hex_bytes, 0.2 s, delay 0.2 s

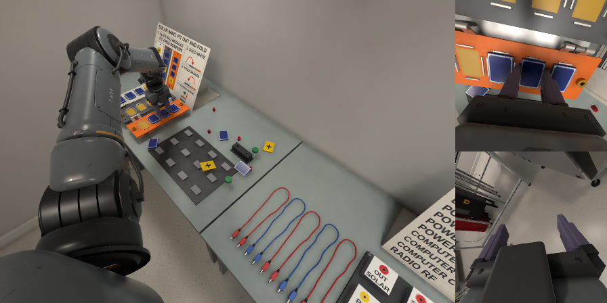R -465 513 -502, -68 59 -44, -13 49 86, 94. L -300 627 734, 0 100 0, 73 0 68, 39. Base. Head 72 52. Camera 1462, 0 78 62, 100 0 0

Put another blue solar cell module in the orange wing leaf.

8008008008008008000008007FF8007F47F68006D9800800800800800
